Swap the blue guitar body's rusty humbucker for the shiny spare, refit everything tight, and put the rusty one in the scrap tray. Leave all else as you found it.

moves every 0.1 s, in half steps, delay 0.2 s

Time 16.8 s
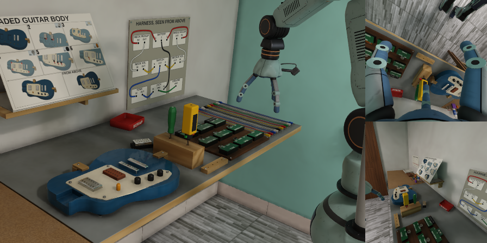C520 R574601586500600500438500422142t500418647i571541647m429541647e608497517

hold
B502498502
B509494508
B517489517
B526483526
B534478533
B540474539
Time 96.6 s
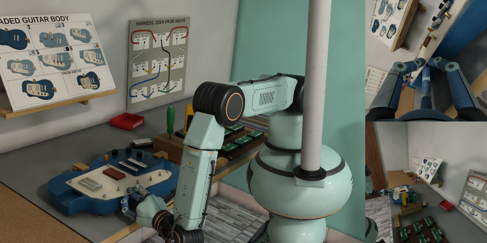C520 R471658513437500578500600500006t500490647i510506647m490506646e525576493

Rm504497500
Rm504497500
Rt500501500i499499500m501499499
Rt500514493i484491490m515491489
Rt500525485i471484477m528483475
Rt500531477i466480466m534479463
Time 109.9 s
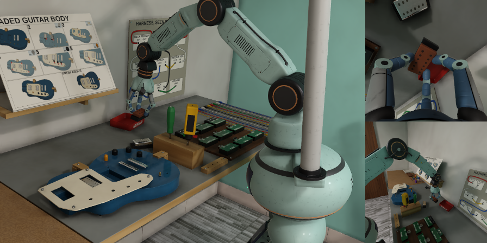C520 R461640655486599506413485547037t500465647i519511645m482512645e527531605

R459498590501536504500
R463504583501534506500
R469516569501528506500
R477526547501518504500
R490534520500508502500
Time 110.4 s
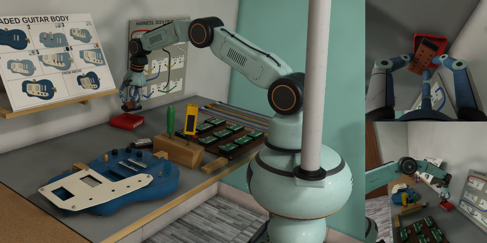C520 R450640679486598511434483573037t500465647i519511645m482512645e521553617

R497528505
hold
R500502500502500502500
hold
hold
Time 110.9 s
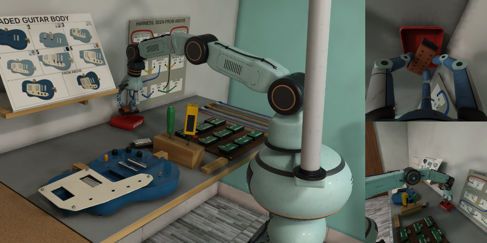C520 R447647685486598512441482579037t500465647i519511645m482512645e520566620

hold
R497520505498502502500t500512497i501494499m499493499
R496542509497502505500t500511497
R498548509i501495499m499494499
R499540504t500510497m498494499
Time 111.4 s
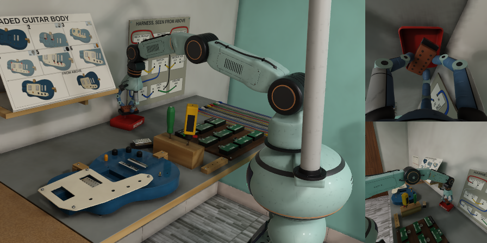C520 R447648685485598512442481579037t500465647i520511645m482512645e520567621

R500528500i502495499
R498518500i502495500m498495500
R500514500
R500512500i502496500
R500506500
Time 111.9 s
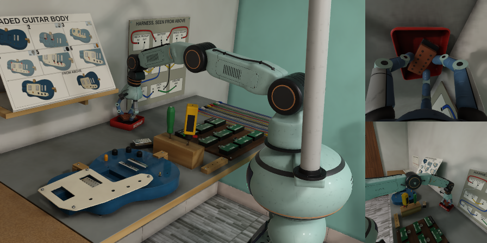C520 R447658686483598512442481579038t500464647i520512645m481512645e519575622

hold
hold
hold
Rt500507498i501497499m499497499
Rt500502500i500499500m500499500
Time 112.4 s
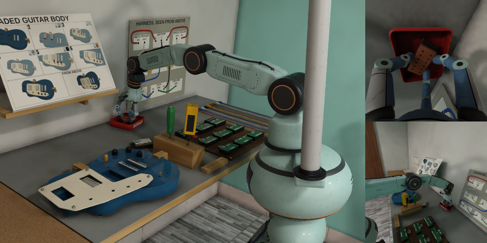C520 R447660686483598512442481579038t500465646i520512645m481512645e519576622

Rt500499500i501500500m499500500
R500500500t500497500i503501500m497501500
Rt500495499i505502500m495502500
Rt500491500i514507501m484508501
Rt500496500i512507501m486507501
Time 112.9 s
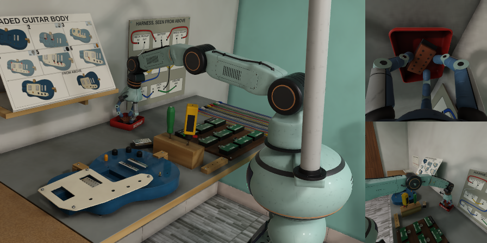C520 R447660686483598512442481579043t500462647i522513645m480513645e519576622

Rt500502500
R502496500
R505470495
R512446487498502498500
R529444462497504496500
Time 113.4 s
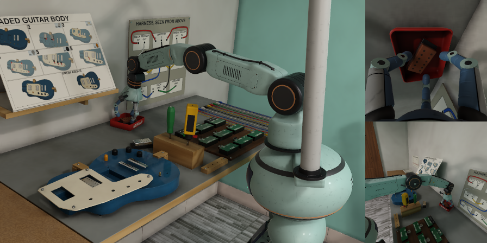C520 R447659686483598511442481579065t500459646i535520646m465520646e519575622

R546460432495508493500
R554478414492510491500
R557494407492512489500
R554500404490512490500
R548502401490512490500
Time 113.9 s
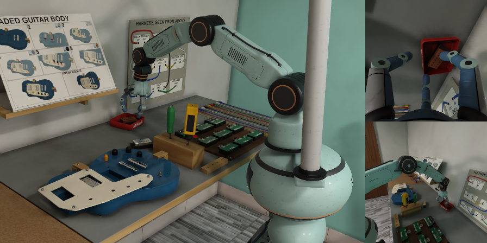C520 R458648671488599509447486584065t500460646i535520646m465520646e522549615

R537504397492512489500
R524504393492510489500
R512502396492508491500
R504502405493506493500
R500502429495504495500
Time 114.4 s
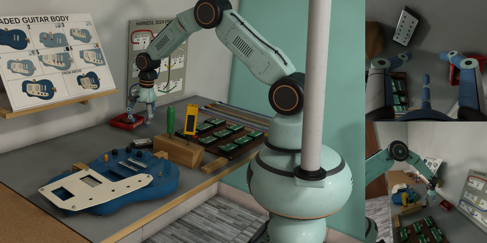C520 R468649643497600503455496589065t500460646i535520646m465520646e525532603

R499502453497504496500
R499502476
hold
hold
hold
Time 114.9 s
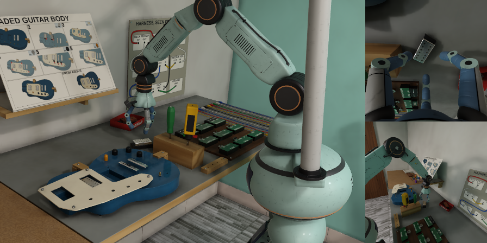C520 R468649628500600500458500591065t500460646i535520646m465520646e524528595

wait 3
R500522498500498500500
R500542498
R500548498
R498542500
R500538500
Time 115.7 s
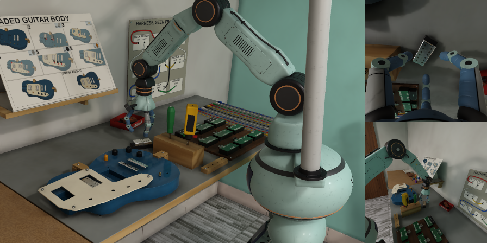C520 R468654628500600500458500591065t500460646i535520646m465520646e522530596

R500530500
R500516500
hold
hold
Rt500505500i496498500m504498500
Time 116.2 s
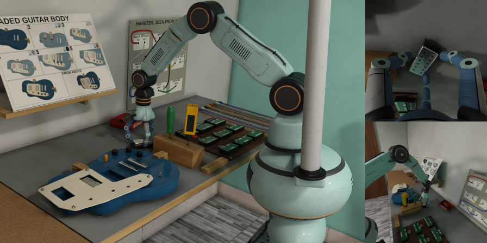C520 R468663628500600500458500591065t500460646i535520646m465520646e519536598

hold
Rt500505500i496498500
Rt500505500i496498500m504498500
Rt500505500i496498500m503498500
Rt500502500i496498500m503498500
Rt500499500i496497500m503498500
